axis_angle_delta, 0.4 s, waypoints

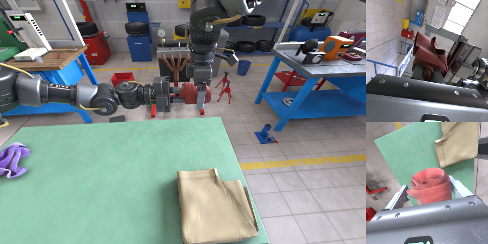R 545 -55 1225, 0 0 -100, -100 0 0, 98. L 528 -29 1241, 0 -100 0, 10 0 99, 18. Base. Head 0 45. Camera 133 0 1509, 71 0 -71, 0 -100 0

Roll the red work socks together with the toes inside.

right position: -0.6 0.0 0.1; gripper: 6.5
left position: -0.1 0.0 0.0; gripper: 1.9
base: 0.0 0.0 0.0
